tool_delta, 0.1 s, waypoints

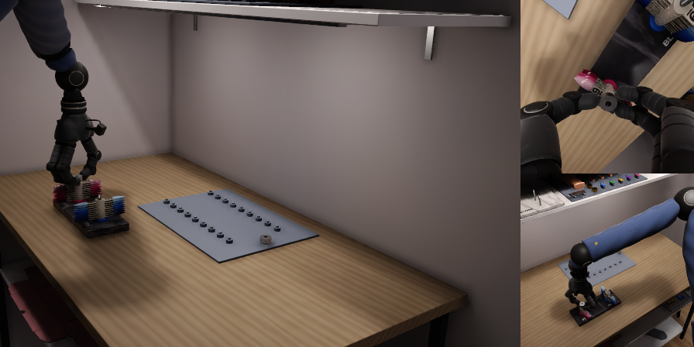R -446 458 1401, 0 100 0, -38 0 -92, 24, tips 0 -24 158, 15 23 160, -15 22 160. Base. Camera 534, 1 29 96, 100 -3 0

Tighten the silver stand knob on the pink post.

R498500499500500427499t500500500i500500500m500500500 B500500500
